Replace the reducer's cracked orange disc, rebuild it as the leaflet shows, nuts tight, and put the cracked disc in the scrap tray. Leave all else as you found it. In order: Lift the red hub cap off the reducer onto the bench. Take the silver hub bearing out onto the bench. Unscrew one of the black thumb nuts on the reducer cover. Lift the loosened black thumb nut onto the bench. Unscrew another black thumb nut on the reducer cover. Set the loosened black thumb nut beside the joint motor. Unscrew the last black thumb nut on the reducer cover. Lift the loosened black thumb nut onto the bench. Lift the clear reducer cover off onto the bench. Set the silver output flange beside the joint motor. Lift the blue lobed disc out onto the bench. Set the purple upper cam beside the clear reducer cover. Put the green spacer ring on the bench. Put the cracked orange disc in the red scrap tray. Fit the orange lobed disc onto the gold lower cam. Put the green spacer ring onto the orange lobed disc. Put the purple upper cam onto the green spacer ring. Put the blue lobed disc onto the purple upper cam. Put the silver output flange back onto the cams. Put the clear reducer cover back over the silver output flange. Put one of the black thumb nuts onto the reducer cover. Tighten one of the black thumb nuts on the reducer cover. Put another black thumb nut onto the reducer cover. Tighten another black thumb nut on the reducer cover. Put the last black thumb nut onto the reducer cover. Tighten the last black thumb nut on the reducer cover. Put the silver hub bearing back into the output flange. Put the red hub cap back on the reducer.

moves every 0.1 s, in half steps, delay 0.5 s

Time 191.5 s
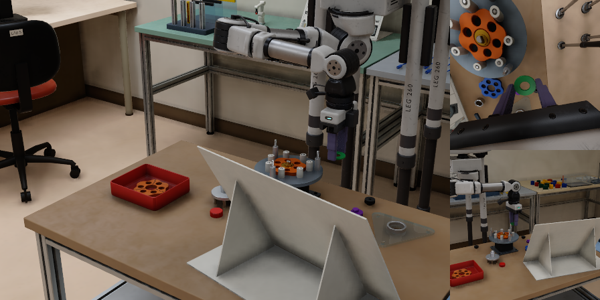C524 R568672635500600499556501583043e507614699

R449544503
R472546502
R488538501
R499522498
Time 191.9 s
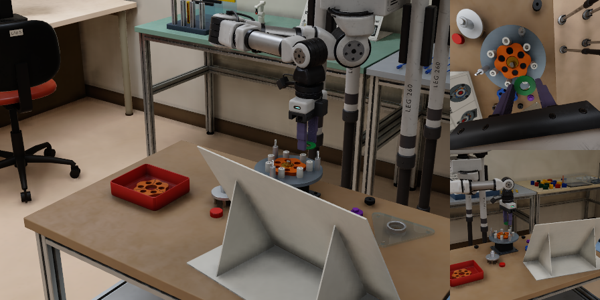C524 R549668636500600499556501583043e503614712

hold
hold
hold
R500500500
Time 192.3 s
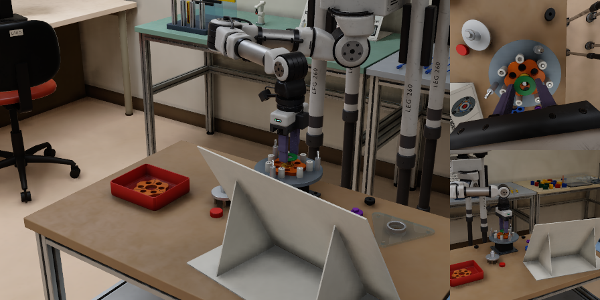C524 R540677637500600499557501582043e502619718

R501502502
R501506502
R500508500
R500510500
R500512500
R500514500
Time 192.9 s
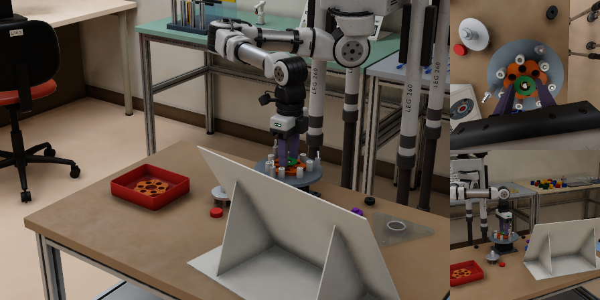C524 R540679637500600499556501583043e502620718

R500512500
R500500500
hold
hold
